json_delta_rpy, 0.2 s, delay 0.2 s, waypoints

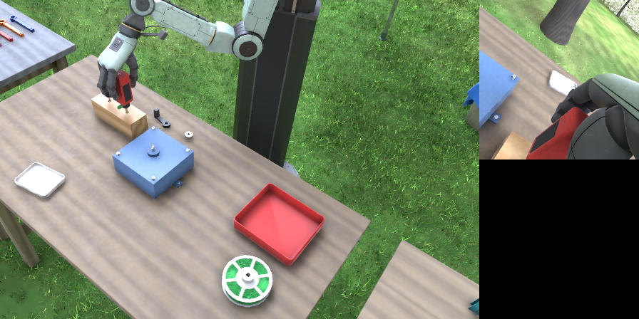R 332 -416 171, 2 0 -100, 90 -43 2, 58, tips 19 17 149, 31 95 150, 8 95 150, -14 48 79. Camera 1288 113 1021, -67 -10 -74, -22 97 7

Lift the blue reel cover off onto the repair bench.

{"arm": {"position": {"x": 0.2, "y": 0.1, "z": 20.0}, "rotation": {"roll": 0.3, "pitch": 0.1, "yaw": 0.4}, "thumb": {"thumb_x": -0.1, "thumb_y": -0.1, "thumb_z": 0.0}, "index": {"index_x": 0.0, "index_y": 0.2, "index_z": 0.0}, "middle": {"middle_x": -0.1, "middle_y": -0.2, "middle_z": 0.0}, "ring": {"ring_x": 0.0, "ring_y": 1.1, "ring_z": -1.0}}}
